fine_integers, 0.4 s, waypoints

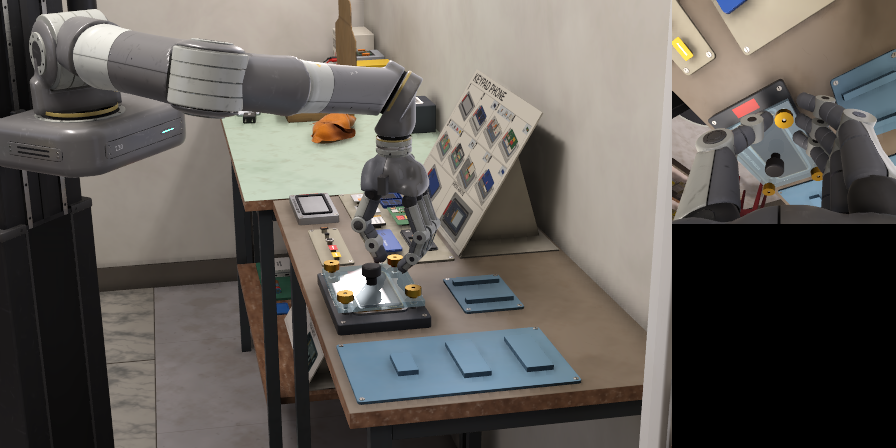R 518 244 862, 0 0 -100, 99 15 0, 29, tips 0 -27 176, 30 25 178, 0 25 178, -30 25 178. Camera 1349 -1352 1523, -48 81 -32, 86 50 -2
51803,24383,86217,20455,23803,10,2934,0,-2715,17597,3034,2462,17811,0,2549,17792,-3034,2496,17822

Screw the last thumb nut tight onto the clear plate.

51808,24370,86139,8987,30088,47,2945,0,-2744,17519,3034,2457,17806,0,2586,17804,-3034,2446,17836
